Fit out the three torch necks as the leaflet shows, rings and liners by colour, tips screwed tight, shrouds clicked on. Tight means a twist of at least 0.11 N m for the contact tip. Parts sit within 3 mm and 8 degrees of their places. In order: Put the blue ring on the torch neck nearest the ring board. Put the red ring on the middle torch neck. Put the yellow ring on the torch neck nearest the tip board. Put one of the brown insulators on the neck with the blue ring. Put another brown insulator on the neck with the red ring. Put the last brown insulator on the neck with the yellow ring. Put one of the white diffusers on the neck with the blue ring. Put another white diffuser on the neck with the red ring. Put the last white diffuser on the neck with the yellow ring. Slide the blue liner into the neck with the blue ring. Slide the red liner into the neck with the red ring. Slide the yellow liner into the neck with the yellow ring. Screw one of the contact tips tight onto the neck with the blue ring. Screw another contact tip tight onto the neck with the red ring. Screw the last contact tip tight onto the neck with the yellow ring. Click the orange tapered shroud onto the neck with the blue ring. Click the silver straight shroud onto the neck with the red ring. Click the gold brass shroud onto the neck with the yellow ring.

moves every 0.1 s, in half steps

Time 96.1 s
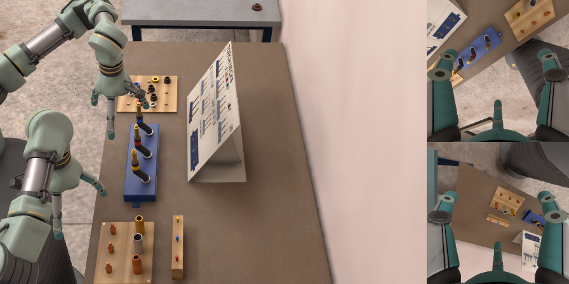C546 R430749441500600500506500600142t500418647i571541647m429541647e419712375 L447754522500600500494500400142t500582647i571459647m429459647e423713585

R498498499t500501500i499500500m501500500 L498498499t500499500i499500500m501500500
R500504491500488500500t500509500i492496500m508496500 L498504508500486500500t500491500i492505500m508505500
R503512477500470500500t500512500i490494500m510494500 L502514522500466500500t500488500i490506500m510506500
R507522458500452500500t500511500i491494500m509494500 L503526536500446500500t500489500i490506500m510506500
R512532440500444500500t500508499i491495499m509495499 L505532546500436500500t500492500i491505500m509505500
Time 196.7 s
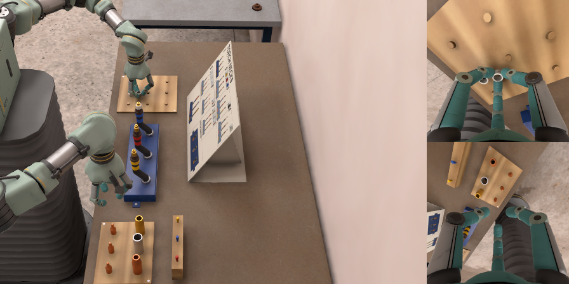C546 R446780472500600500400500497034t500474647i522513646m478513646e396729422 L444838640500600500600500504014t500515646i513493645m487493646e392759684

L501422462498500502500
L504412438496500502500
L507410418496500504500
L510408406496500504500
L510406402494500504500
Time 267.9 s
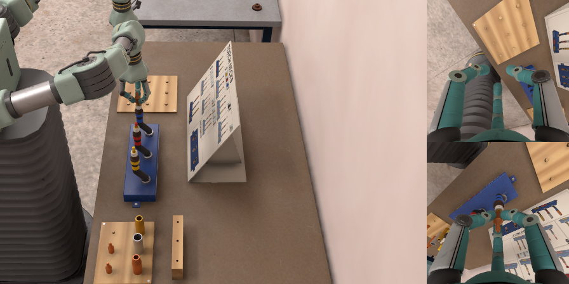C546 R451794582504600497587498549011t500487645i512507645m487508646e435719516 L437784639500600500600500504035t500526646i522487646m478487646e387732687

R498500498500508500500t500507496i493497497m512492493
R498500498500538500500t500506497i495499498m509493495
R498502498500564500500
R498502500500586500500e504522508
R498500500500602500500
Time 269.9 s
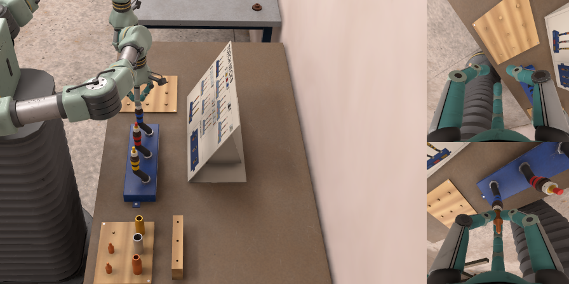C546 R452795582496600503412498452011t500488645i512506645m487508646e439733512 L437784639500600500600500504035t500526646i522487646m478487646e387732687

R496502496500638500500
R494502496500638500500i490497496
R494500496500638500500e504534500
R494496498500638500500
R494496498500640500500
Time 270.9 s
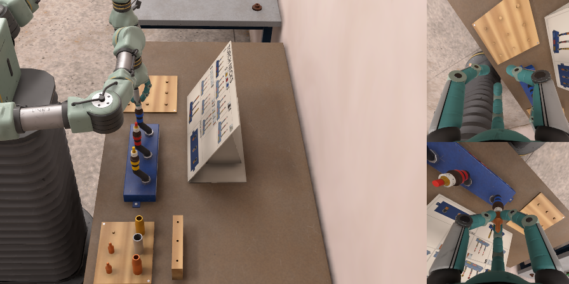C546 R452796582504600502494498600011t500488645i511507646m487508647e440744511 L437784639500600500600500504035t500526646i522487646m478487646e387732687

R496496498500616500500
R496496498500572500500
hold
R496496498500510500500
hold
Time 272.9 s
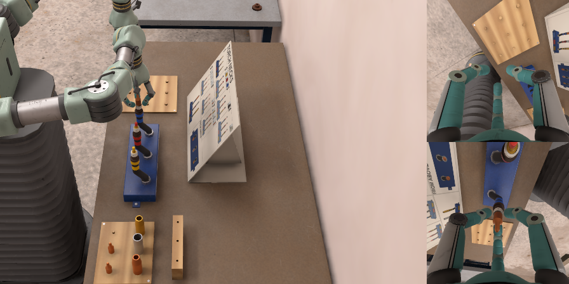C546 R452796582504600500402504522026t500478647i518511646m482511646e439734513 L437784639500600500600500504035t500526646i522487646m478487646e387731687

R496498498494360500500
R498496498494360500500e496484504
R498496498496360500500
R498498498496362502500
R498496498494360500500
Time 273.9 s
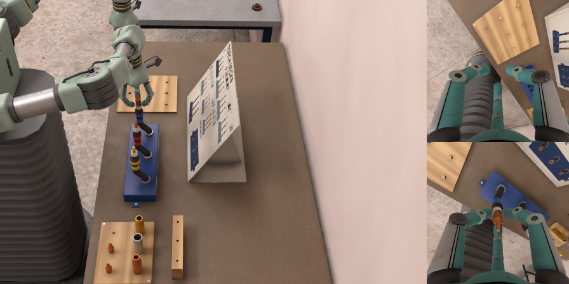C546 R452796582505600499523498403026t500478647i518511646m482511646e437725514 L437784639500600500600500504035t500526646i522487646m478487646e387732687

R498496498494360502500
R498498498494360502500
R498498498494360502500
R498498498496360500500
R498496498496360500500
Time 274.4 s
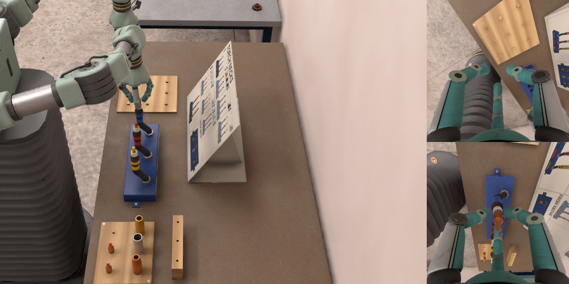C546 R452796582504600500595496469026t500478647i518511646m482511646e436722515 L437784639500600500600500504035t500526646i522487646m478487646e387732687

R496496498496362500500
R496498498494362500500
R498498498494368500500
R498498498496406500500
R498496498498448500500
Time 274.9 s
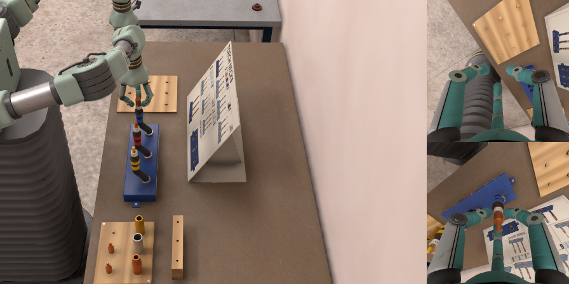C546 R452796582504600500581497559026t500478647i518511646m482511646e435719515 L437784639500600500600500504035t500526646i522487646m478487646e387732687

hold
hold
hold
hold
R498498498500504500500t500505500i496498500m504498500
R498498498500508500500
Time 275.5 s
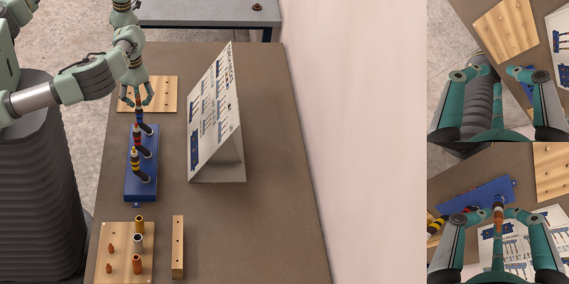C546 R452796582504600500576497565025t500479647i518510646m482510646e435719515 L437784639500600500600500504035t500526646i522487646m478487646e387732687

R498498498500514500500t500505500i496497500e502510502
R498498498502522500500t500505500i496497500m504498500
R498498498502540500500t500504500i496497500m504498500
R498496498502564500500t500501500i499499500m502499500
R498496498504594498500t500505497i493496496m506496497
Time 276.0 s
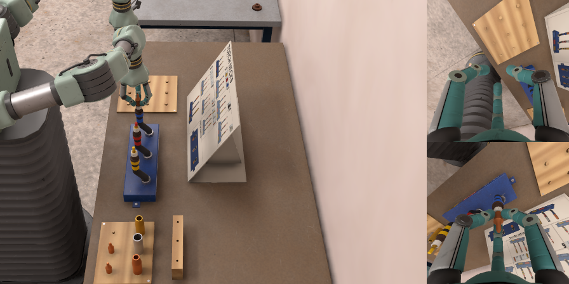C546 R452796582504600500586497551014t500485647i514507647m487508647e435720515 L437784639500600500600500504035t500526646i522487646m478487646e387732687

R498498498506620498500t500511494i485493491m512492492
R498498498506634498500t500510495i486495492m511493493
R498496496506642500500t500510495i485495492m512492492
R498496496506644500500t500512494i483494491m514491491e506522498
R498496496506644500500t500513493i481493489m515490490
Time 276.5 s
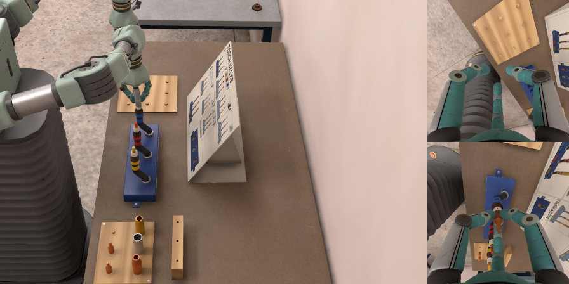C546 R452796583504600500590496456011t500487646i513505646m489508645e436722515 L437784639500600500600500504035t500526646i522487646m478487646e387732687

R498496496506644498500
R498496496506644498500i481494489
R496496496506644498500
R496496496506644498500
R496496496506644500500
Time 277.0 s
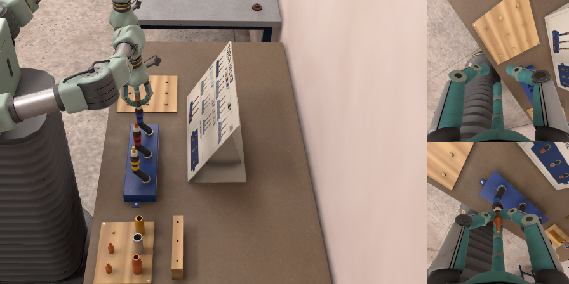C546 R452797583504600500508499400011t500487646i513505646m489507645e437726514 L437784639500600500600500504035t500526646i522487646m478487646e387732687

R496496496506644500500
R496496496506644500500
R496494496506644498500e506530500
R496494496506644498500i481495489m514489490
R496496496506644498500
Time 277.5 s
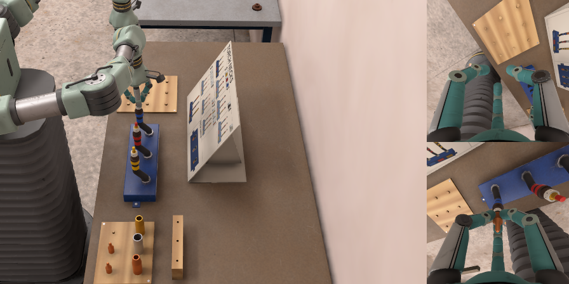C546 R452797582504600500418503443011t500487646i512505645m488507645e438731513 L437784639500600500600500504035t500526646i522487646m478487646e387732687

R496496498506644500500
R496494498506642500500
R496494498506642500500i483495491m517490490
R496494498506644498500
R496494498506644498500
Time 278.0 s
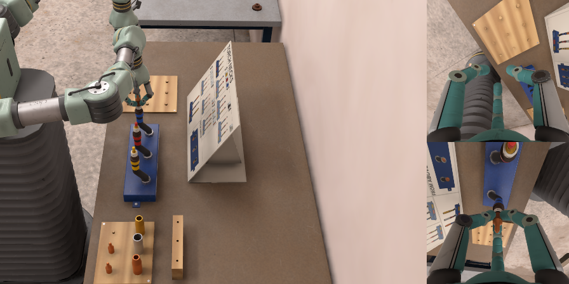C546 R452797582504600500410504543011t500487646i511506645m487507646e439736512 L437784639500600500600500504035t500526646i522487646m478487646e387732687

R496494498506644498500
R498494498506644500500
R498494500506644500500
R498494498506644498500
R498494498506636498500
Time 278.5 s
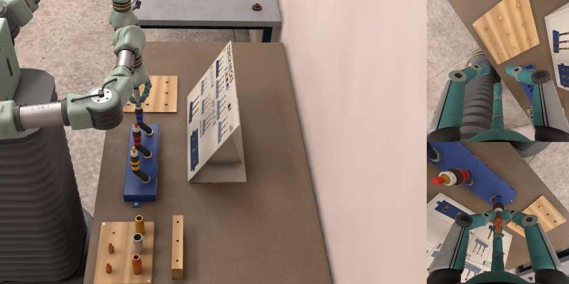C546 R452797582504600499492501600011t500487646i511507646m487507646e439742513 L437784639500600500600500504035t500526646i522487646m478487646e387732687

R498494498504596498500
R500496498504552500500
hold
hold
hold
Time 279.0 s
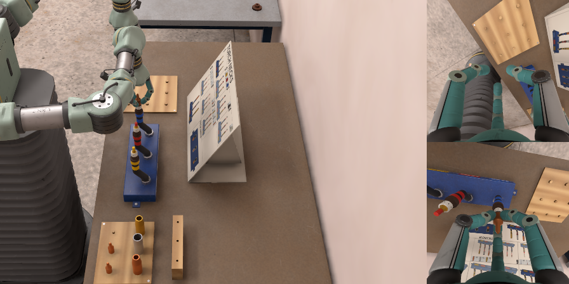C546 R452797582504600500534499594011t500487646i511507646m487507646e439745513 L437784639500600500600500504035t500526646i522487646m478487646e387732687

R500494498500500498500i483494490m517490489
hold
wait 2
R500494498500492500500t500506497i491497495m509495495
R500494498500486500500t500499500i499500500m501500500
R500496498498472500500t500499500i501501500m499501500
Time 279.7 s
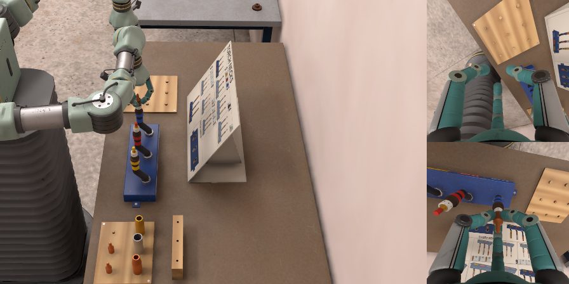C546 R452797582504600500532499595012t500486646i512507646m487507646e439745513 L437784639500600500600500504035t500526646i522487646m478487646e387732687

R498496498498456498500t500498500i502501500m498501500e500496504
R498498498496424500500t500497499i502502499m497502499
R496498498496396500500t500495500i503502500m496503500
R498498498494374500500t500495500i504502500
R496498496494366500500i503502501
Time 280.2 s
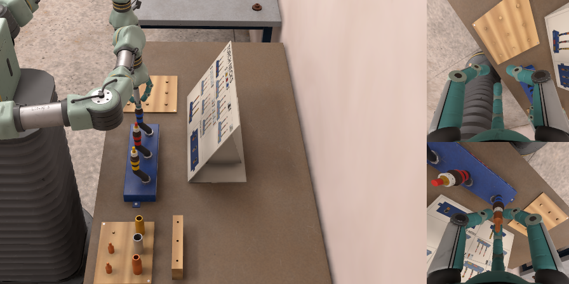C546 R452796582504600500485501599021t500481646i516509646m483510646e439741513 L437784639500600500600500504035t500526646i522487646m478487646e387732687

R496498496494364500500
R496498498494364500500t500499501m499500501
R498498498494364500500i501500500
R498496498494362500500i501500500
R498496498494362502500
